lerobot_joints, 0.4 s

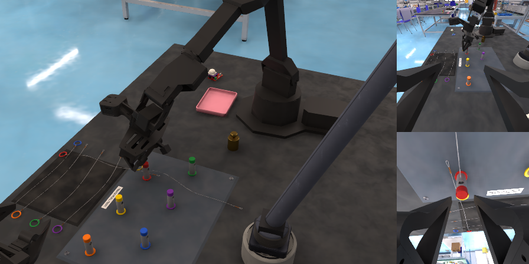R joints 60 17 105 -22 51 80, 324 -127 41, 32 -2 -95, 12 99 2, 34. L joints 17 4 120 79 70 56, 357 183 180, -9 -93 -35, -99 12 -6, 66. Camera -17 511 677, 23 -76 -61, -96 -30 0
{"right_j1.pos": 60.3, "right_j2.pos": 17.2, "right_j3.pos": 105.0, "right_j4.pos": -21.8, "right_j5.pos": 51.3, "right_j6.pos": 80.3, "right_grip.pos": 52, "left_j1.pos": 17.1, "left_j2.pos": 4.4, "left_j3.pos": 119.9, "left_j4.pos": 79.0, "left_j5.pos": 69.5, "left_j6.pos": 55.8, "left_grip.pos": 100}

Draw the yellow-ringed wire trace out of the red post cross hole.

{"right_j1.pos": 60.5, "right_j2.pos": 18.2, "right_j3.pos": 106.0, "right_j4.pos": -22.5, "right_j5.pos": 49.6, "right_j6.pos": 81.5, "right_grip.pos": 52, "left_j1.pos": 17.1, "left_j2.pos": 4.4, "left_j3.pos": 119.9, "left_j4.pos": 79.0, "left_j5.pos": 69.5, "left_j6.pos": 55.8, "left_grip.pos": 100}
